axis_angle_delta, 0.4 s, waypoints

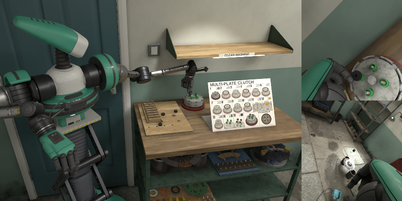R 485 -202 278, 13 2 -99, 97 21 13, 5, tips 15 32 125, 16 61 126, 7 43 74, -10 40 66, -21 39 59. L 119 824 117, 16 -13 -98, 80 -56 21, 26, tips 15 -18 125, 15 -74 125, 7 -44 74, -10 -40 66, -21 -39 60. Base. Camera 1076 -389 801, -67 59 -44, 66 75 0

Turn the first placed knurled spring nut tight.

right position: 0.0 0.0 0.0; gripper: 0.5; thumb: 0.0 0.0 0.0; index: 0.1 0.0 0.0; middle: 0.0 0.0 0.0; ring: 0.0 0.0 0.0; little: 0.0 0.0 0.0
left position: -0.3 1.9 -0.2; rotation: 0.78 -0.42 -0.47 0.1; gripper: 2.7; thumb: 0.1 0.0 0.0; index: 0.0 -0.2 0.1; middle: 0.0 0.0 0.0; ring: 0.0 0.0 0.0; little: 0.0 0.0 0.0
base: 0.0 0.0 0.0
